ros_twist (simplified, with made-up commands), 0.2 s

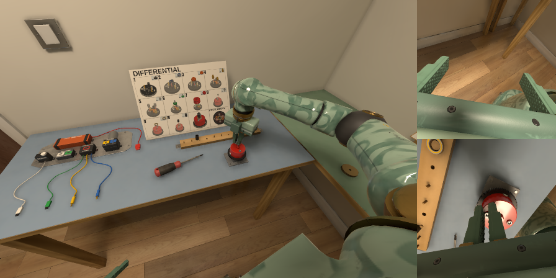R 495 -331 880, 1 1 -100, -90 -44 -1, 8. L 290 134 698, 45 -73 -52, -82 -57 9, 110. Base. Camera 160 -36 1323, 63 -32 -71, -45 -89 0

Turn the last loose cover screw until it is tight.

right_twist: {linear: {x: 0.007, y: 0.008, z: 0.000}, angular: {x: 0.00, y: 0.00, z: 1.07}}
right_gripper: {position: 0.013}
left_twist: {linear: {x: 0.000, y: 0.000, z: 0.000}, angular: {x: 0.00, y: 0.00, z: 0.00}}
left_gripper: {position: 0.110}
cmd_vel: {linear: {x: 0.000, y: 0.000}, angular: {z: 0.00}}
